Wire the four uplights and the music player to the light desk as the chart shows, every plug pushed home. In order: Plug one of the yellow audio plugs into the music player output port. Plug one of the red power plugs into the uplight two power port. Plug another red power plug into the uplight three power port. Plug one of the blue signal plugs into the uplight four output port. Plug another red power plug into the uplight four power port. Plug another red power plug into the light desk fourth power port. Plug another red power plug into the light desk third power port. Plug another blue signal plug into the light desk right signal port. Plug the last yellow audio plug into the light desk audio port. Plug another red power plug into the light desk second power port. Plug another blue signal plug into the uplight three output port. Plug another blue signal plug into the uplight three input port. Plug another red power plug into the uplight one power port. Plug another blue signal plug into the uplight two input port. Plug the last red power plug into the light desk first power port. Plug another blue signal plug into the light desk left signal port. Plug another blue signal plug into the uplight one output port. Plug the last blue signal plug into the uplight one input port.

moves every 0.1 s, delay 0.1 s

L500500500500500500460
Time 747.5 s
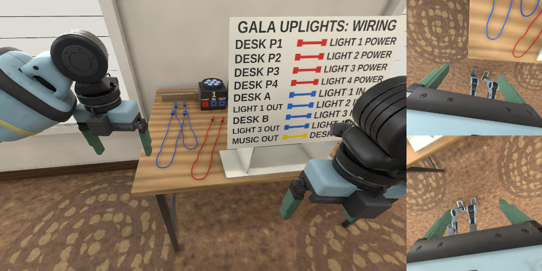C539 R557580287500600500600500496110e623559270 L455574323500600499600500496110e394551287 E502539

L493495496501500500460e492493495
L481488490502500500460e479483486
L470481484503500500460e467473475
L461477479504500500460e462474467
L457475476505500500469
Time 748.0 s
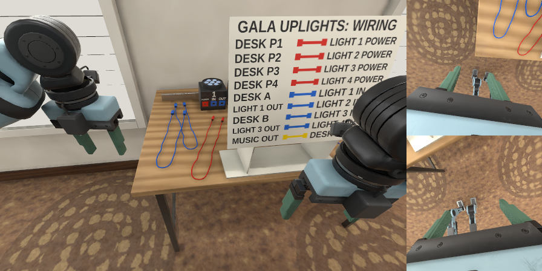C539 R557580287499600500600501496110e624559270 L445568318500600503600500496054e386544282 E502539

L456477475505500500500
L454480475504500500500
L452485475504500500500
L452490475505500500500
L452495474505500500500
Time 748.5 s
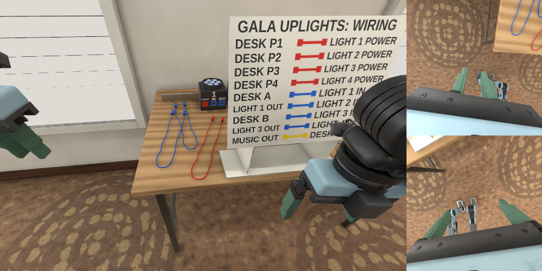C539 R557580287499600500600501496110e624558270 L418557303501599514600500496030e364540254 E502539

L453498474505500500500
L452500474505500500500
L451502474505500500500
L451504474505500500500
L452506474505500500500e499503436
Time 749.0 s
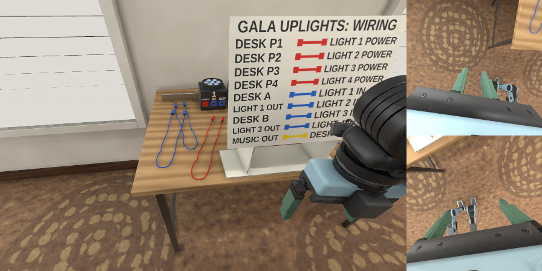C539 R557580287499600500600501496110e624558270 L394557291501597523600500496030e356542227 E502539

L452508474505500500500e504507439
L452510474505500500500
L453512475504500500500
L458511478504500500500
L467508482504500500500
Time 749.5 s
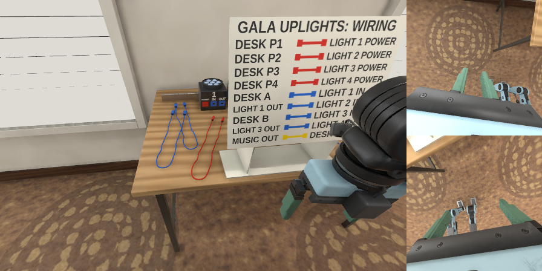C539 R557580287499600500600501496110e624559270 L367563276502595532600499496030e360546190 E502539

L480505489
L492502496
L498500500500500501500
L500500500
hold
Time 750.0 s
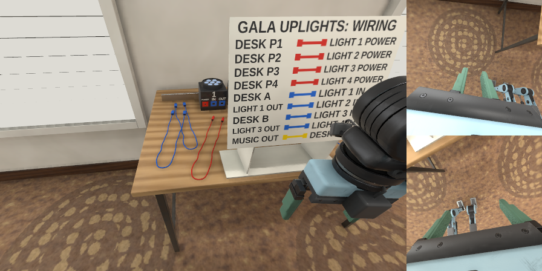C539 R557580287500600500600500496110e624559270 L361564273501594534600500495030e362547185 E502539

hold
B500498500
B501497500
B501495501
B501493501
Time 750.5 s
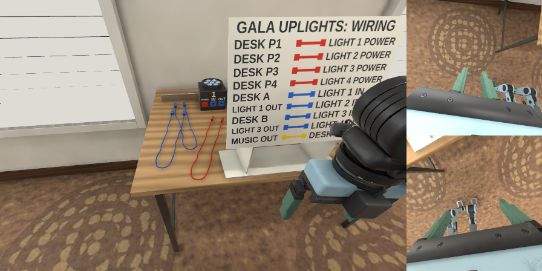C539 R557580287500600500600500496110e624559270 L361564273501594534600500496030e362547185 E502539

B501491501
B501490500
B502489501
B502487501
B502485501
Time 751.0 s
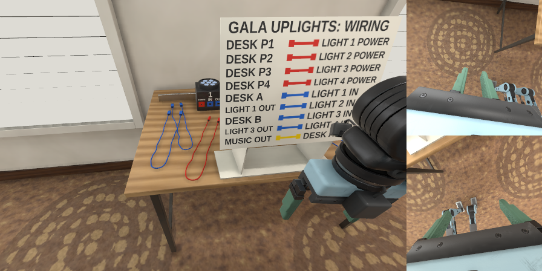C539 R557580287500600500600500496110e623559270 L361564273501594534600500496030e361547185 E502539

B502483501
B503482502
B503481502
B503479502
B503478502
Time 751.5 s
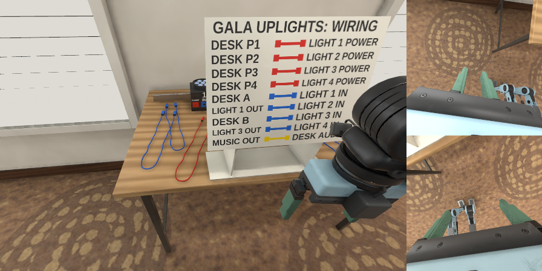C539 R557580287500600500600500496110e624559270 L361564273501594534600500496030e362547185 E502539

B504476502
B504475502
B504474502
B504472503
B504471503
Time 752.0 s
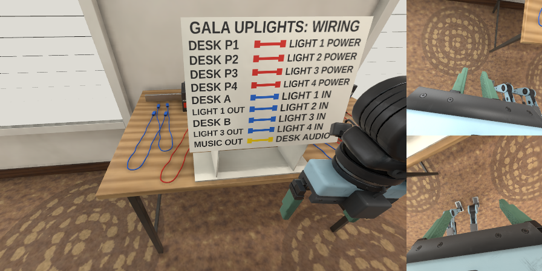C539 R557580287500600500600500496110e624559270 L361564273501594534600500496030e362547185 E502539

B504470503
B505469502
B505467503
B505467503
B505466503
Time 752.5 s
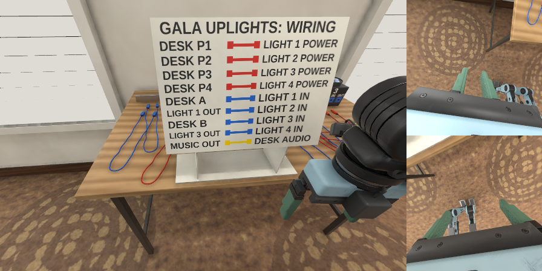C539 R557580287499600500600500496110e623559270 L361564273501594534600500496030e362547185 E502539

B505465503
B505464503
B505463503
B506462503
B506462503
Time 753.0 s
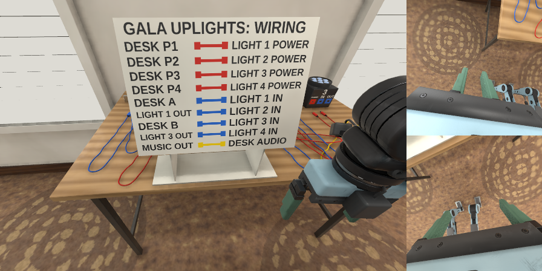C539 R557580287500600500600500496110e624559270 L361564273501594534600500496030e362547185 E502539

B506462504
B506461504
L500500500 B506459504
B506459503
B506460503
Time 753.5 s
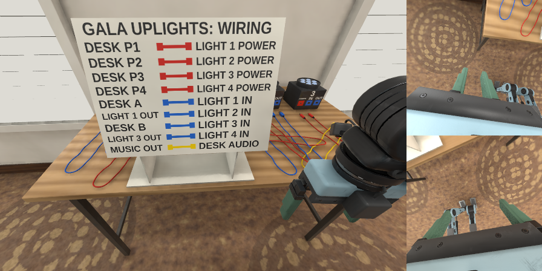C539 R557580287499600500600500496110e623559270 L361564273501594534600500496030e361547185 E502539

B506460504
B506459504
B506458504
B506458503
B506458503
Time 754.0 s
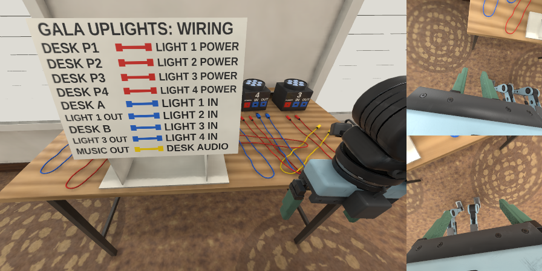C539 R557580287500600500600500496110e623559270 L361564273501594534600500496030e362547185 E502539

B506459504
B506459504
B506459504
B506459503
B506460503
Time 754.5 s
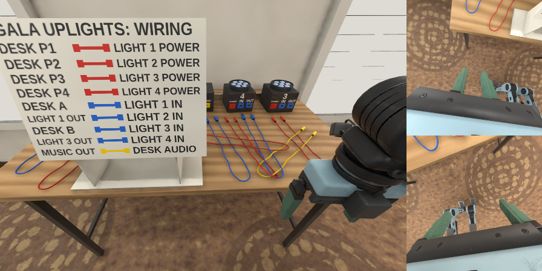C539 R557580287499600500600500496110e623559270 L361564273501594534600500496030e361547185 E502539

B506459503
B506460504
B506461504
B506461504
B506462503
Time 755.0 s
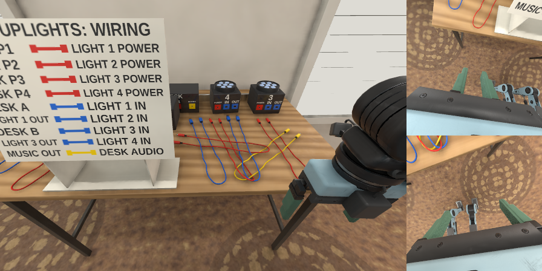C539 R557580287500600500600500496110e623559270 L361564273501594534600500496030e362547185 E502539

B506463503
B505464503
B505464503
B505465503
B505466503
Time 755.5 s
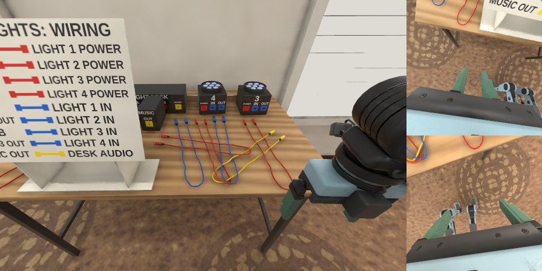C539 R557580287500600500600500496110e623559270 L361564273501594534600500496030e362547185 E502539

B505467503
B505468503
B505469503
B504471503
B504472502
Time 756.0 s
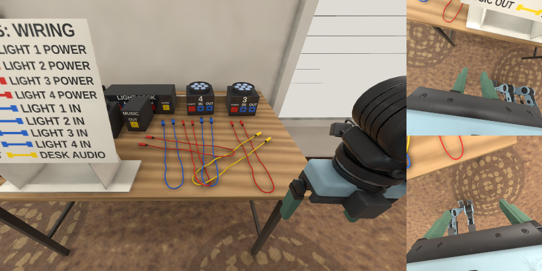C539 R557580287499600500600501496110e623559270 L361564273501594534600500496030e362547185 E502539

B504473502
B504474502
B503475502
B503477502
B503479502
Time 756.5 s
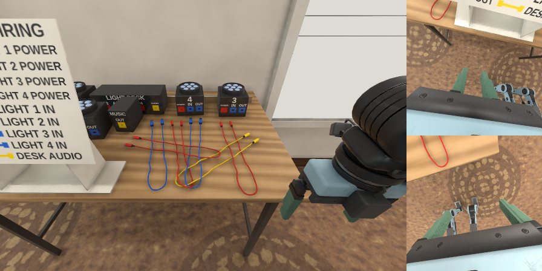C539 R557580287499600500600501496110e622559270 L361564273501594534600500496030e360547185 E502539

B503480502
B503481502
B503483502
B502484501
B502486501
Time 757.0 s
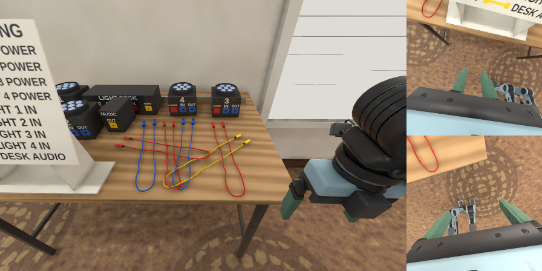C539 R557580287499600500600501496110e623559270 L361564273501594534600500496030e361547185 E502539

B502488501
B502489501
B501490501
B501492501
B501494500
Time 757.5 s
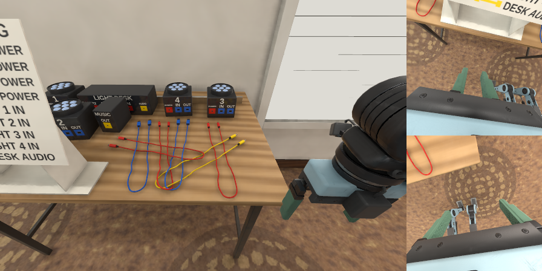C539 R557580287499600500600500496110e623559270 L361564273501594534600500496030e361547185 E502539

B501496500
hold
hold
hold
E503500
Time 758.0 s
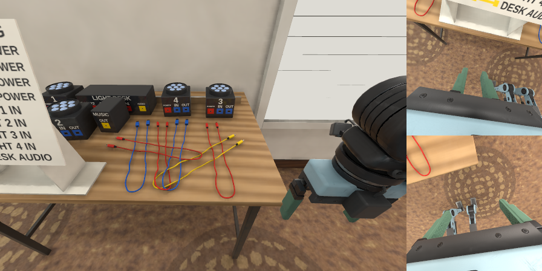C539 R557580287500600500600500496110e624559270 L361564273501594534600500496030e362547185 E502539

E520501
E545503
E566504
E567504
E548502
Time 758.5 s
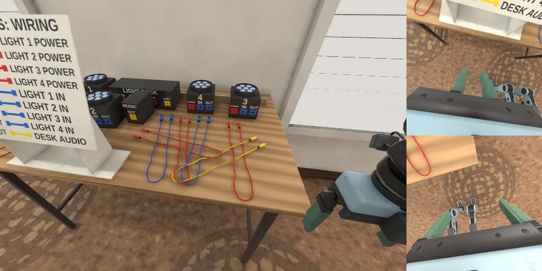C540 R566580276499600500597500477110e629558247 L372564299508594533597500477030e356547212 E513540

hold
hold
hold
hold
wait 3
R500496500e499500501 L500496500e500485494
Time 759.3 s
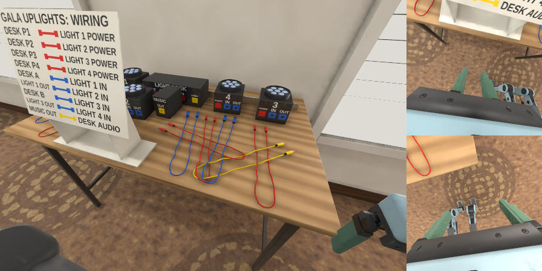C540 R571580267499600500594500465110e630558231 L381564314512594532594500465030e355547231 E520540

R500489500e498494501 L500489500e501468488
R500482500e498485500 L500482499e502458487
R500476500501500500500e499477499 L500477500501500500500e502457490
R500474500e499475498 L500475500e502460492
R500475500e499475498 L500475500e502463494
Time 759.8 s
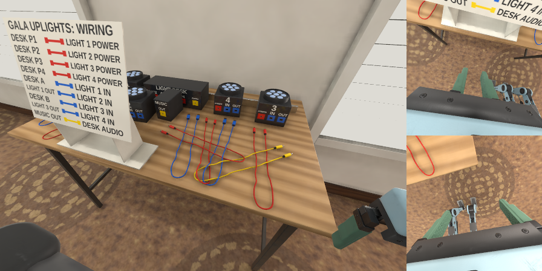C540 R572578269499600501594501465110e630556233 L382562316512594533594501465030e356533227 E520540

R500481500e499480498 L500480500e501469496
R500481500e499480498 L500481500e501472496
R500482500e499481498 L500482500e500474497
R500480500e498480498 L500481500e500473497
R500481500e498481497 L500480500e500473497
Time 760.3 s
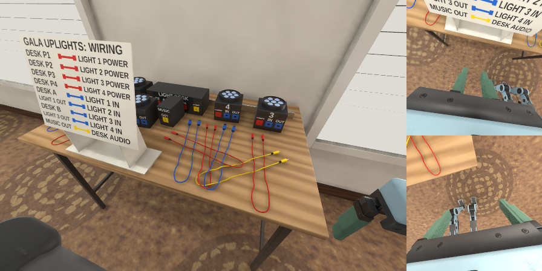C540 R573578272499600501594501465110e630556234 L383562319512594533594501465030e358528228 E520540

R500480500e498480497 L500479500e500472497
R500481500e498480497 L500481500e500472497
R500481500e498480496 L500482500e500472498
R500483500e497482496 L501483500e499472498
R500488500e496486494 L501487501e499471498
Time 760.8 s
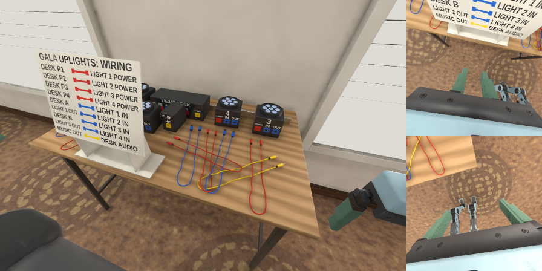C540 R575579276499600501594501465110e630558237 L384563323512594533594501465030e359525231 E520540

R500496500499500500500e497494496 L500495501499500500500e500478499
R500501500 Le501489500
L500501500
hold
hold
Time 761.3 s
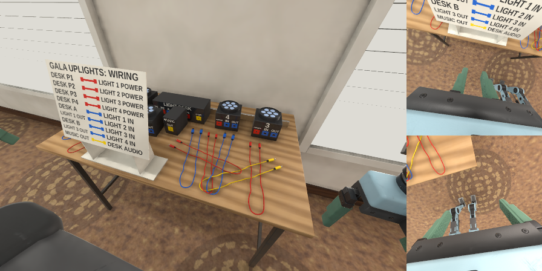C540 R576583279499600500594500465110e630562238 L385567326512594532594500465030e360525234 E520540

R509499490501505500460e509489484
R519500479502511499460e519481465
R528499470503515499460e522482450
R532499465503518499460
R534499463503519498460
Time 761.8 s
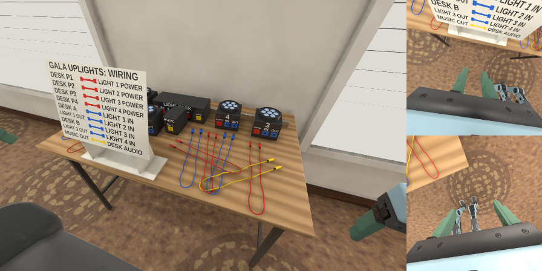C540 R584583269501600503586501450070e639555218 L385567326512594532594500465030e360525233 E520540

R534500463502519498464
R534500463502519498500
R534500463502519498500
R533500462501519497500
R534499464501519497500 L500500500
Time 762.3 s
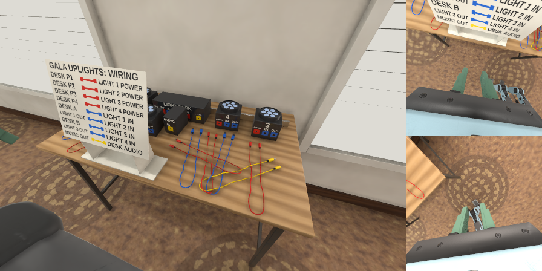C540 R602583249506600506563501422027e639548181 L385567326512594532594500465030e360525234 E520540

R535499464501519498500e477478435
R535499463501519497500e472480438
R533500462501519497500e469485444
R532501462501519496500
R533503462501520496500
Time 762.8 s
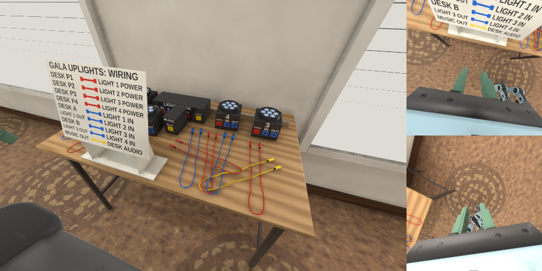C540 R620583229513599505532500405027e624538149 L385567326512594532594500465030e360525234 E520540

R533508463500519497500
R533514463500519497500e469493471
R533519463500519496500e472495476
R533524464500518496500e477497482
R533528464499518496500e483498487
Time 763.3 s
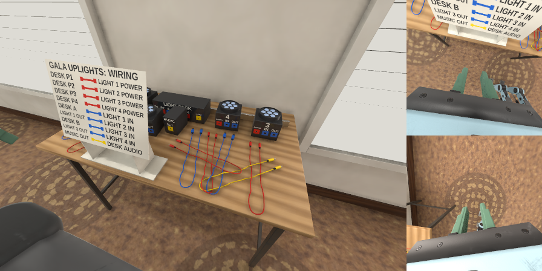C540 R638590208520598500496500400027e608534134 L385567325512594532594500465030e360525233 E520540

R533531464499519497500e488500491
R531529466499518497500e492501493
R526525472499515497500
R519519480500511497500
R510510489
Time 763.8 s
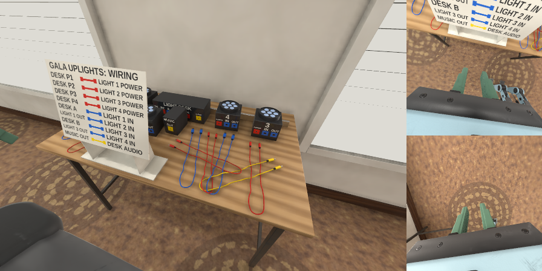C540 R652604192523597492468500405027e605534131 L385567326512594532594500465030e360525234 E520540

hold
R500500500499500500500
R500500501
hold
hold
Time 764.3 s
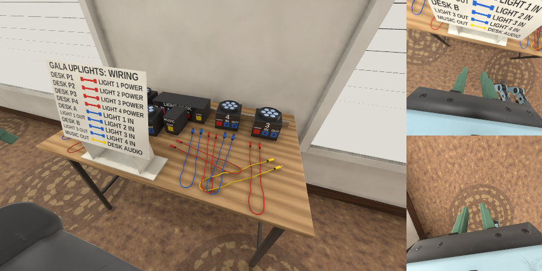C540 R655607189524597490463500407027e605534131 L385567326512594532594500465030e360525233 E520540

hold
B500500503
B501502513
B502504528
B503506543
B504508554
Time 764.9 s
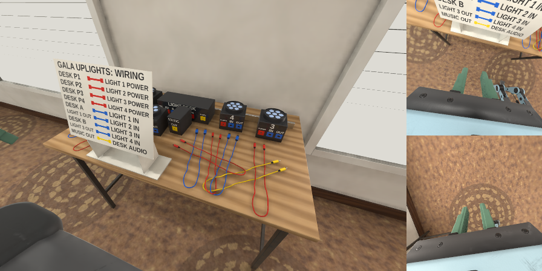C540 R655607189524597490463500407027e606534134 L385567325512594532594500465030e359525231 E520540

B505509563
B505510569
B505510573
B505510573
B505510568
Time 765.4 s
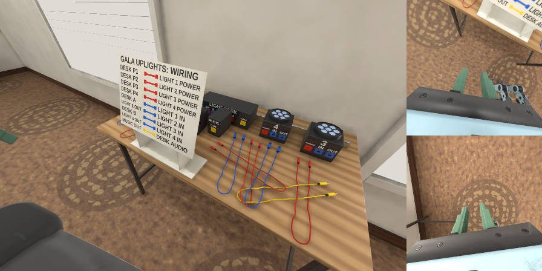C540 R655607189524597490463500407027e606534135 L385567326512594532594500465030e359525230 E520540

B504509561
B503508553
B503506541
B502504528
B501502514
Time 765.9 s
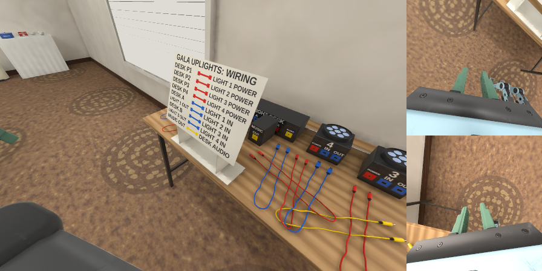C540 R655606189524597490463500407027e605534132 L385567326512594532594500465030e360525233 E520540

B504502505
B513504504
B525508510
B535512515
B544516520
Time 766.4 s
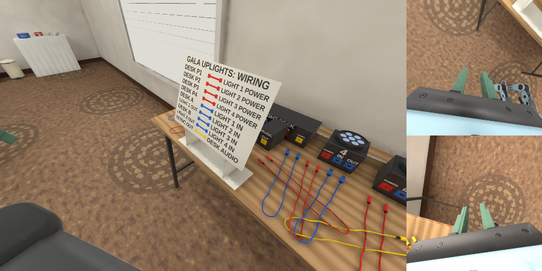C540 R655607189524597491463500407027e605534135 L385566326512594533594500465030e360525236 E520540

B552519523
B557521525
B560523526
B562523527
B562523528
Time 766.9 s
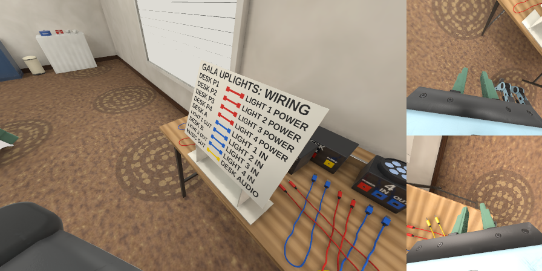C540 R655607189524597490463500407027e605534136 L385567326512594532594500465030e360525236 E520540

B559522526
B554520524
B548518521
B540515518
B531511514
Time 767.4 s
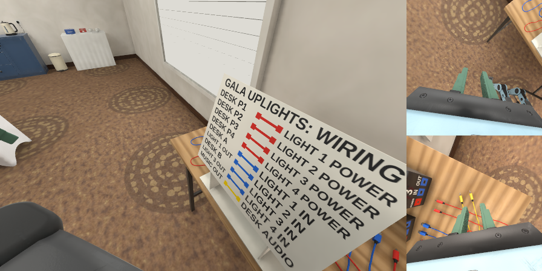C540 R655607189524597490463499407027e605534133 L385567325512594532594500465030e360525234 E520540

B520507509
B509503504
hold
hold
hold
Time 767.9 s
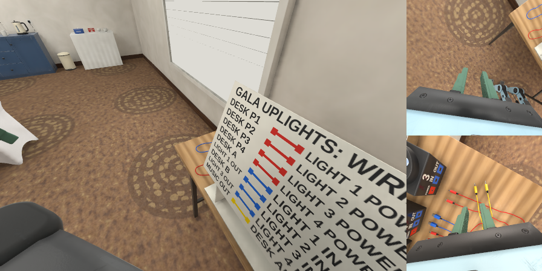C540 R655607189524597490463500407027e605534131 L385567326512594532594500465030e360525234 E520540

hold
hold
hold
hold
E495501
